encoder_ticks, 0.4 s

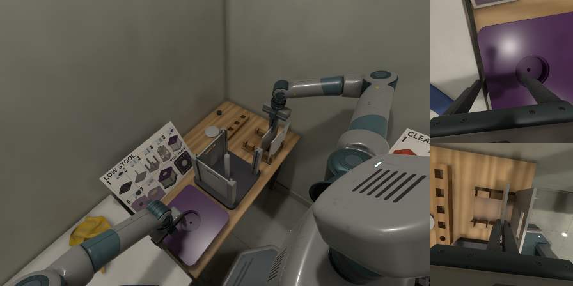R joints 76 93 -92 111 -95 75 -66, 399 -597 176, 0 0 -100, -100 8 0, 5. L joints 94 23 -126 113 -101 57 -92, 501 100 95, 0 0 -100, -8 -100 0, 109. Torso joints 756. Base. Camera 186 161 1018, 39 -48 -79, -81 -58 -5
2914,3107,999,3314,963,2900,1293,5,3122,2307,614,3333,902,2696,999,109,756,0,0,2048

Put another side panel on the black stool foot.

2923,3113,1012,3322,969,2917,1293,0,3122,2307,614,3333,902,2696,998,109,756,0,0,2048
